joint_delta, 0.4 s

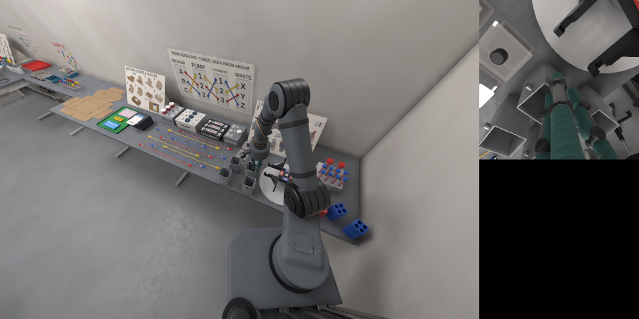R joints 16 -32 38 121 -7 25 38, 518 46 889, -1 0 -100, -47 -88 1, 24. Torso joints 806. Base. Camera 16 165 1632, 61 -3 -79, -5 -100 0

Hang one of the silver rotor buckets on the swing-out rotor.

R500500511501501484506476 B500500500
